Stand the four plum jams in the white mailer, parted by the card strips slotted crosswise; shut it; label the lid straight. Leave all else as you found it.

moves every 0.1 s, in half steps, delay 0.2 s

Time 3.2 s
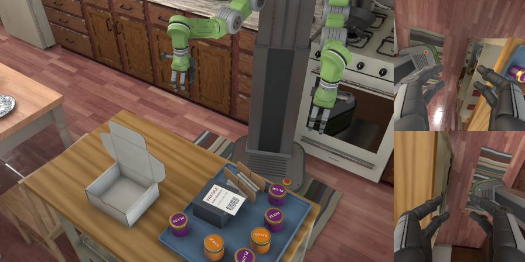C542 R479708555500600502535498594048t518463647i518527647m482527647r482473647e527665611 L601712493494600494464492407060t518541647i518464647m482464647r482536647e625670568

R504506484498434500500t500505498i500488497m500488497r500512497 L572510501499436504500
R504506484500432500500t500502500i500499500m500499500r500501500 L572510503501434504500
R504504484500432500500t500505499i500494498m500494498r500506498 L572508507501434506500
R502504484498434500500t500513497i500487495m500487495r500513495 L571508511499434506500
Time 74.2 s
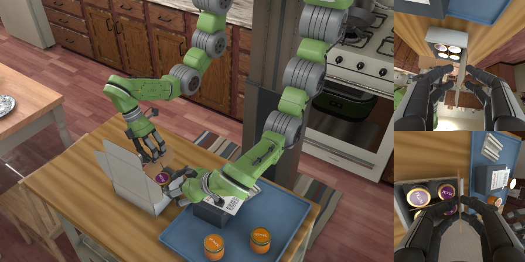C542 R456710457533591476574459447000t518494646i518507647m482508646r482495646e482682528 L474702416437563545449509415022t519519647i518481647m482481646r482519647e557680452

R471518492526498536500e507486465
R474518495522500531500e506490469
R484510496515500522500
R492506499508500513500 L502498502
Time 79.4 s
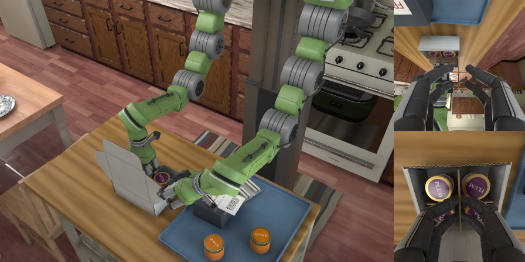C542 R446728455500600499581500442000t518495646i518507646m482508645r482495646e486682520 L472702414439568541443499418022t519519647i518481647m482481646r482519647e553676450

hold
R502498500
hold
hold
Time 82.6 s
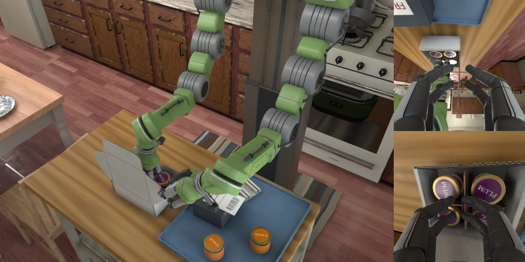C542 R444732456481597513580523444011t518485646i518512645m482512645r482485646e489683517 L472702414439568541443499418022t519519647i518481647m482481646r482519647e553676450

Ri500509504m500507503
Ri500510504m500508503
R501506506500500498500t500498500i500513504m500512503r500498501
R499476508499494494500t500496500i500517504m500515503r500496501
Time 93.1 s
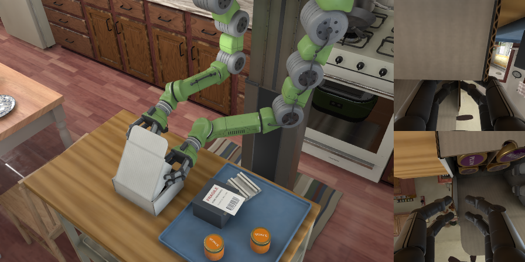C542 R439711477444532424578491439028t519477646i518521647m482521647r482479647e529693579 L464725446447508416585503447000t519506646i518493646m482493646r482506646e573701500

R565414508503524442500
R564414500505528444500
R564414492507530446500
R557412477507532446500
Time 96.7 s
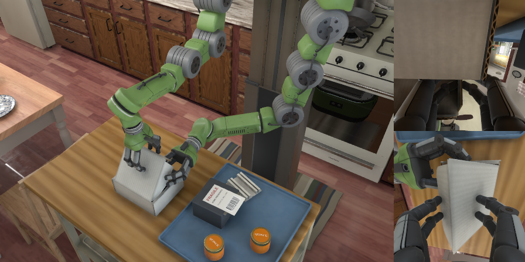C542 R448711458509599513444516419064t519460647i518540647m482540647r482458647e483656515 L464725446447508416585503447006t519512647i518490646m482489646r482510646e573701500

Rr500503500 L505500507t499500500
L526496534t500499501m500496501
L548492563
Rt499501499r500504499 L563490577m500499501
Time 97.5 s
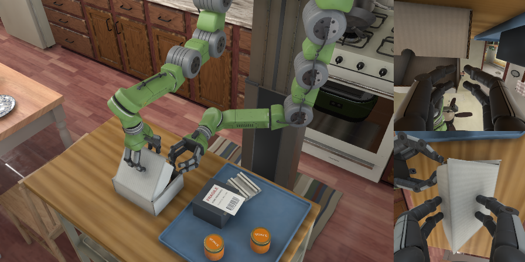C542 R449712458509599513444516419064t518460646i518540647m482540647r482459646e483656515 L475723460446509416584503447014t518515647i518485646m482481647r482515646e584702501

Rr500504500 L521498523
Rt500501501 L509498509
hold
Rt501501501
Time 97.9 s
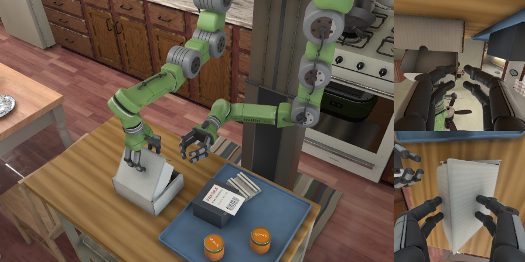C542 R449712458509599513444516419064t518460646i518540647m482540647r482459646e483657515 L483722470446508416584503447014t518515647i518485646m482484647r482515646e589702500

Rr500504500
R502502502 L504500497502502500500t500502499i500497500m500498499r500502500
R505512507r500504500 L519494476518510498500t500504499i500496500m500496499r500504500
R509522511496500503500 L536484454533518494500t500503500m500496500
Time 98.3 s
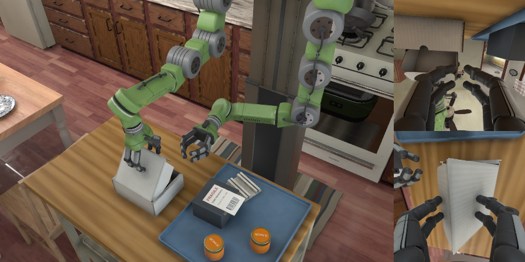C542 R448712458509599513444516419064t519460647i518540647m482540647r482460646e483657515 L483722470447508416585503447014t518515647i518485646m482485647r482515646e589702500

R511528511491500507500 L545476445541522493500
R510530513487500510500 L548476444543522493500
R511532511482500512500r500505500 L544478443543522493500
R509534511482500512500 L542478443543520493500
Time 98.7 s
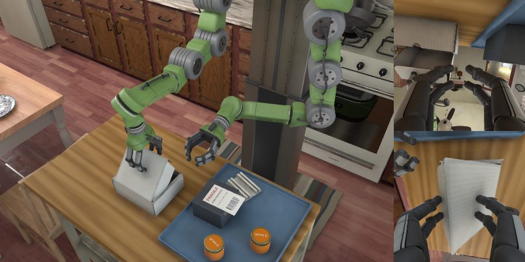C542 R449714459506599509443511418064t519460647i518540646m482539646r482459647e485660519 L489720463439527425579512440021t518519647i518482646m482481646r482519646e603701498

R507532509484500512500 L539482445541518493500e508498564
R505532509484500512500t499502499m500501500 L537486444539518491500e473506557
R505532507484500512500r500506499 L537490444541518491500e439512537
R505530507484500512500 L538492442544518489500e415514505
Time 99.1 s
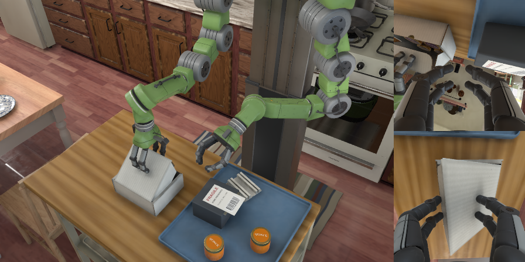C542 R451719461497600495443495418064t519459647i518540646m482539646r482459647e491670529 L498716451431550447571529435021t518519647i518481646m482481647r482519647e613698508

R505528507487500510500 L538496440544518487500e406516466
R503524504489500509500m500501501 L538500440544518485500e406512432
R503516506493498505500m500501501 L538506438544516483500e417506405
R507508509 L540510439545516482500
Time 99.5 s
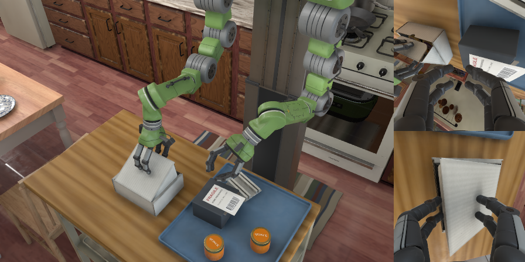C542 R452723463488598483444479420064t518460646i518540646m482540646r482460646e497678538 L506715440430566473565543437021t518519647i518481646m482481647r482519647e598701510

R508502513502500498500r500505500 L540512439545514478500
R510500515504500497500t501501500 L540512439545514478500
R512500518509500495500i500495500m500497500 L537512444541514477500
R514502520511500493500t500499501m500495500 L536510452535512480500
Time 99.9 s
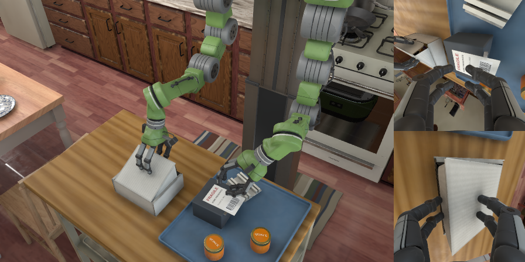C542 R453724464486597479445475421067t518461646i518544647m482543647r482461646e500680542 L515717429437578504564555446021t518519647i518481646m482481647r482519647e584700490

R512508518513500492500i500492500m500493500r500499500 L526504467524508485500
R508514515513500490500t500499500i500491500m500492500r500497500 L516502484513504490500
R503512508511500493500i500490500m500491500r500496500 L506500497507502495500
Ri500490499
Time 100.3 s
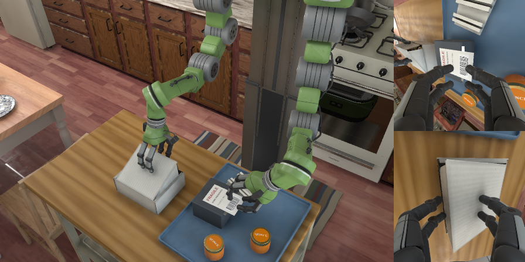C542 R455725466490598485444482419069t518460647i518545647m482545647r482464647e499678542 L522719418448581529567559455021t518519647i518481646m482481647r482519647e578693470

R501506506i500490499m500491499 L500498502
Ri500491499m500492499
Rm500492499
hold
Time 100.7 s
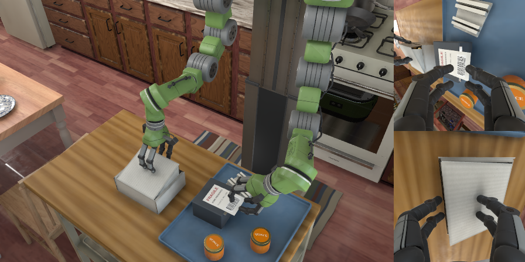C542 R455725467492599489443486419064t519460646i518540646m482541647r482461647e498677540 L523719418451581532568559456021t518519647i518481646m482481647r482519647e578692467

Rm500496500
Ri500496500 L499498504
Rm500497500
Ri500497500m500498500
hold
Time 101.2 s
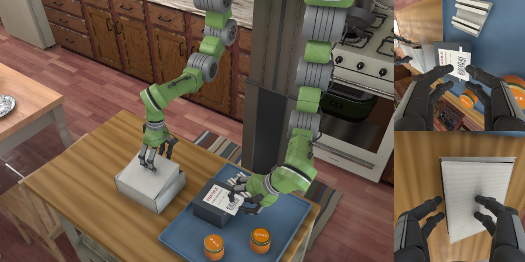C542 R455726467492599489443487419061t519460646i518538646m482538646r482460646e498677540 L523719418451581532568559456021t518519647i518481646m482481647r482519647e577692468

Ri500498500m500499500
R501508506504500497500 L501508504
R501514508511498491500i500499500 L503532508
R501518508516498488500m500499500 L503548508500498500500
R501518506520500486500m500499500 L501544508
R501516504522500485500m500499500 L497530506t500495500i500503501m500505500r500496500
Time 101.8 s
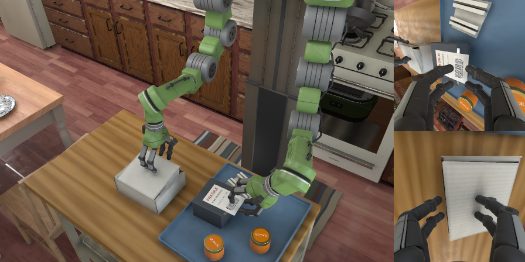C542 R455727468496600493443492418062t519460646i518539646m482539646r482460646e497677538 L523724419451581532568559456021t518519647i518481646m482481647r482519647e578693469

R499514504520500486500i500499500 L491514509i500504501r500495500
R499510504515500490500 L487502510t500494500i500504500m500505500
R501508504i500500501m500499501 L486498512t500494500i500506500m500505500r500495500
R497504506503500494500t500504500i500495501m500495501r500504500 L491496511t500495500i500506500m500505500r500495500
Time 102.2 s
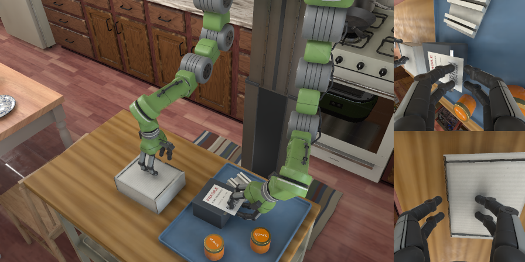C542 R455729468505600507443508418061t519460646i518538646m482539646r482460646e493672531 L522729420450581532568559456015t518514647i518484647m482485647r482516647e578695471

R486486502497500490500t500505500r500505500 L497488506t500494499m500501500r500495500
R472472496492500485500t500505500i500495500r500505500 L500482502t500498499i500501499m500499499r500495500
R457470488485500478500t500505500i500495500m500495500r500505500 L500480500r500495500
R451480490481500471500t500505500i500494500m500495500r500505500e446484483 L500478502m500499500r500495500
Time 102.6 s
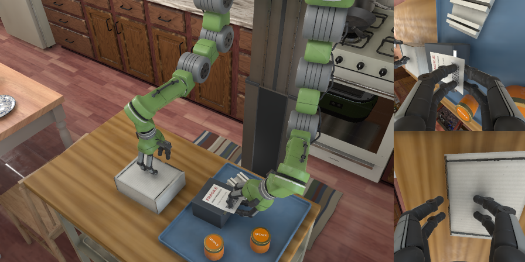C542 R454727468510599507444511418054t519464646i518534647m482536647r482464647e490670529 L521728421450581532568559456005t518510647i518488647m482488647r482511647e578695471

R449486487479500471500t500505500m500495500r500505500 L498478504t500498499i500503499m500502499r500498499
R453488488479500473500t500505500i500494500m500495500r500505500 L497472506t500493497i500510497m500509497r500493496
R459492489481502475500t500505500i500494500m500495500r500505500 L499456506m500509497r500493496
R463494491484500480500t500505500i500494500m500494500r500505500 L499442504t500495498i500508497m500508497
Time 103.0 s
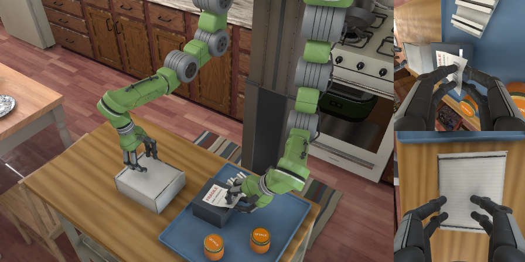C542 R444724464529596494446511416043t519470646i518528647m482530647r482469647e480666526 L520724421450581531568559456004t518509646i518489646m482487646r482506646e578694471

R463494491484500480500t500505500i500494500m500494500r500505500 L495432505498494498500t500495499i500508497m500508497r500493497
R457494488481500475500t500505500i500494500m500494500r500505500 L484424512499480496500t500494498i500509496m500510496r500491496
R451494488477502473500t500505500i500494500m500494500r500505500 L469428522497468494500
R449494487477502473500t500505500i500494500m500494500r500505500 L452442532497462492500t500493496i500512494m500511495r500489494
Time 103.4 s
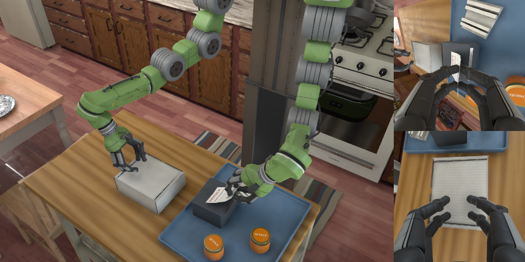C542 R436722461545588484448511415029t519476646i518521647m482524647r482475647e468662523 L519712421450582529570558458000t518506645i518493645m482491645r482504645e577690470

R459494493480502479500t500504500i500494500m500494500r500505500 L439460539497458494500
R478494497489502491500t500504500i500494500m500494500r500505500 L432478542497456496500r500489495
Rt500504500i500494500m500494500r500505500e490504497 L432492542496456498500m500511495r500490495e490498545
Rt500504500m500494500r500505500 L434500544496458499500i500512494m500512495r500489495
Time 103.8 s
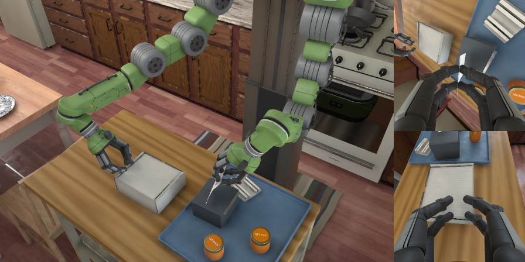C542 R427721459559575471449508414017t519482646i518514647m482517647r482480647e453655520 L508701427449585512583552479000t518506645i518494645m482491645r482503644e574689475

Rt500504500m500495499r500505500 L434504544494458501500t500491496i500514493m500514493r500487493
R504498501500500500500t500504500r500505500 L432506544494456501500m500515493r500486493
Rt500504500m500498500r500505500 L428510541496456503500
Rt500503499i500495497m500494498r500505498 L428510541495456505500i500515493
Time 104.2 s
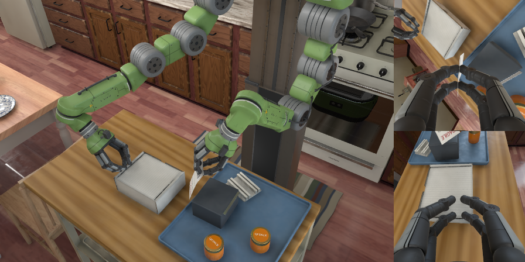C542 R427721459559575471449507414007t519487646i518510647m482511647r482486647e452655520 L493701436449586493586551504000t518505645i518494645m482492645r482503644e572690483

Rt500501500i500500499m500499500r500502500 L428510541495456507500i500515492
Rt500503499i500496498m500496498r500504498 L430510541495458509500
R506496503t500507497i500491496m500491496r500510496 L432510542495458511500
Rt500500501i500502501m500502501r500500501 L432510544495458511500
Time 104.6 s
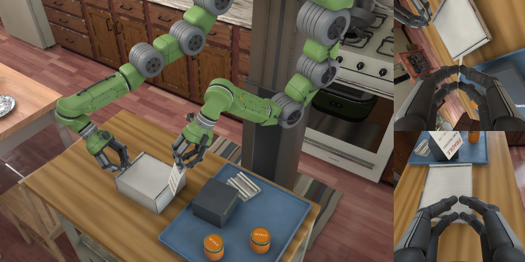C542 R427721458559575471449508414001t519490646i518507645m482507646r482491646e452655519 L477703444452584474579554529000t518505645i518494645m482492645r482503644e567692489

L432510544494458513500
L430510541494460515500
Rr500499500 L432510540492462515500
L437508536492464515500
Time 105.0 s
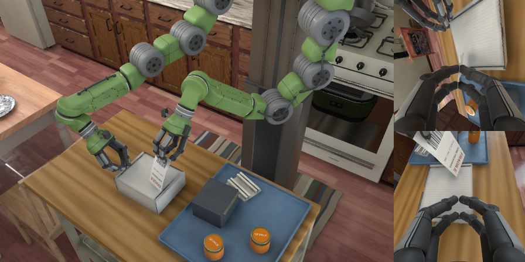C542 R427721458559575471449507414002t519490647i518508646m482508646r482491647e452655520 L462705452455578457562562548000t518505645i518494645m482492645r482503644e560691493

L452506530494472513500
L471504519497482510500
L489502509499492506500
L499500504
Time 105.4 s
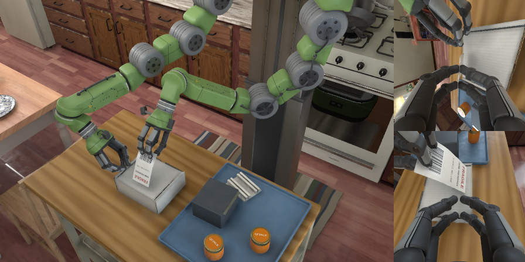C542 R427721458559575471449507414003t519490647i518509646m482509646r482491646e452655520 L450707459460572443543570557000t518505645i518494645m482492645r482503644e549687498

hold
hold
hold
hold
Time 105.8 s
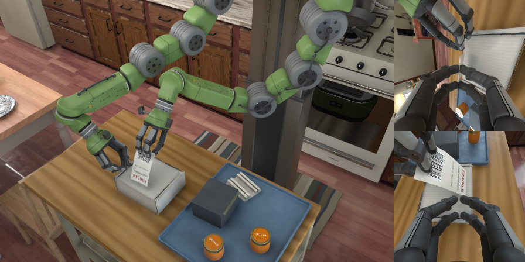C542 R427721458559575471449507414003t519490647i518509646m482509646r482491646e452655520 L449707459460571442541570558000t518505645i518494645m482492645r482503644e548687499

hold
R504498502 L504498497
hold
hold
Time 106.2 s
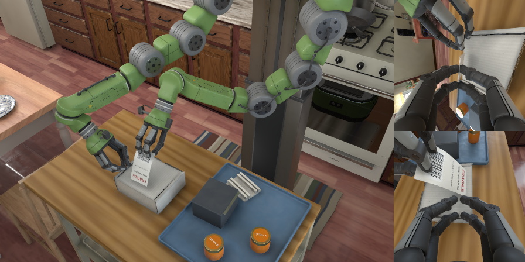C542 R427721458559575471449507414003t519490647i518509646m482509646r482491646e452655520 L449707459460571442541570558000t518505645i518494645m482492645r482503644e548687499

hold
L506514497501496504500
L507528493503494506500
L508530497503496504500r500487493
